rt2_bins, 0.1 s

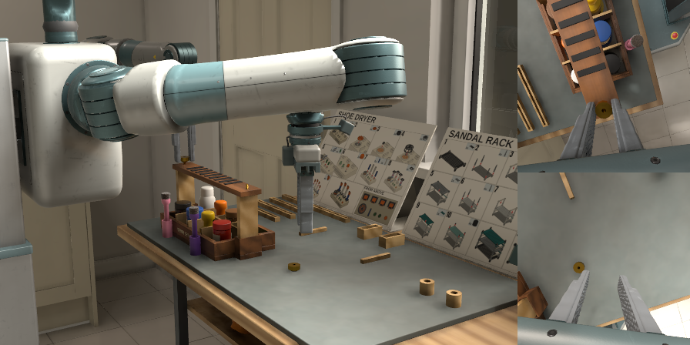R 452 -249 134, -1 0 -100, -49 -87 1, 46. L 427 266 191, 1 0 -100, -98 17 -1, 26. Base. Camera -322 -1367 541, 50 84 -22, 86 -52 -1

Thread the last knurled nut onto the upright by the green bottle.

0 130 138 117 128 128 143 162 128 128 128 128 128 128 220 128 128 128
